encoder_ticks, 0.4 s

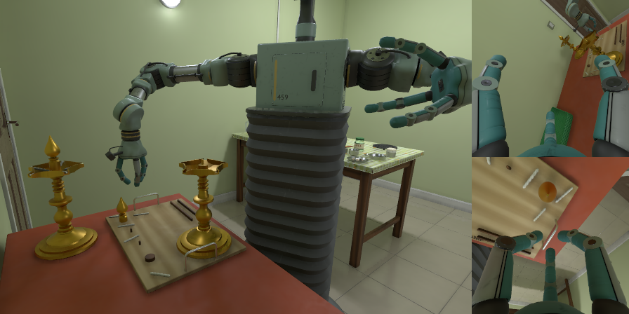R joints 73 88 -100 113 -126 80 -55, 306 -504 136, -4 -4 -100, -51 -86 5, 29, tips 0 -23 146, 19 11 146, -20 12 147. L joints 45 84 -48 118 -27 50 147, 410 224 453, 25 -96 -10, -88 -18 -43, 142, tips 0 82 147, 71 -41 147, -71 -41 147. Torso joints 468. Base. Camera 974 185 459, -88 -40 -25, -41 91 1
2874,3053,908,3329,615,2960,1424,29,0,-23,146,19,11,146,-20,12,147,2562,2998,1501,3393,1741,2616,3722,142,0,82,147,71,-41,147,-71,-41,147,468,0,0,2048

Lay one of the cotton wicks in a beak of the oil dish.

2806,3015,884,3333,604,2836,1674,14,0,-19,145,16,9,145,-14,8,146,2563,2998,1501,3393,1741,2616,3723,142,0,82,147,71,-41,147,-71,-41,147,468,0,0,2048
